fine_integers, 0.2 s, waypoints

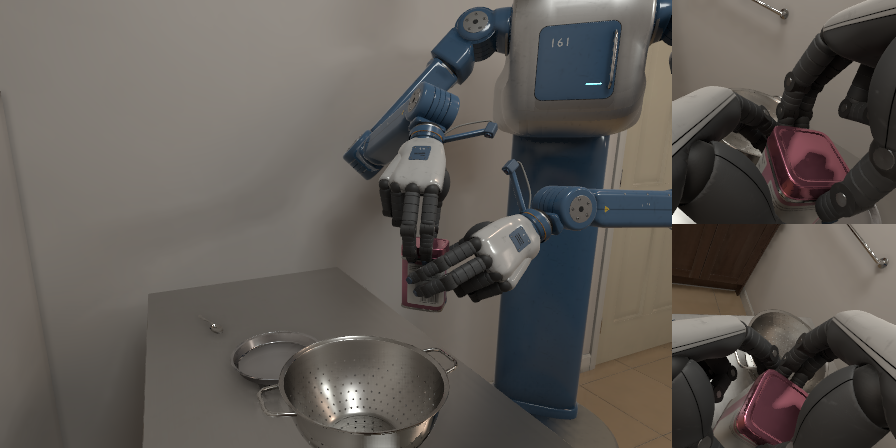R 724 -261 1110, 0 0 -100, 100 -1 0, 74, tips 22 16 177, 33 112 178, 8 111 178, -14 61 79, -31 60 72. L 721 -253 1062, 0 -85 -53, -100 0 -1, 98, tips 21 -7 177, 34 -126 178, 9 -126 178, -14 -57 94, -31 -56 85. Camera 1475 -117 1324, -90 -38 -22, -39 92 -1
72350,-26051,110953,22305,22119,-75,7438,2164,1576,17695,3284,11158,17794,848,11130,17801,-1400,6117,7887,-3128,5951,7181,72141,-25327,106244,16034,-16167,8930,9782,2137,-663,17697,3351,-12575,17805,863,-12573,17828,-1409,-5714,9375,-3053,-5553,8472

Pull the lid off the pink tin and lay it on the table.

72347,-26028,111008,22306,22117,-72,5985,2507,7276,16197,3124,8197,17199,777,8194,16948,-1419,6155,7856,-3069,5949,7184,72124,-25340,106241,16019,-16157,8940,9538,2143,-846,17697,3351,-12225,17805,863,-12223,17828,-1418,-5739,9360,-2972,-5489,8459
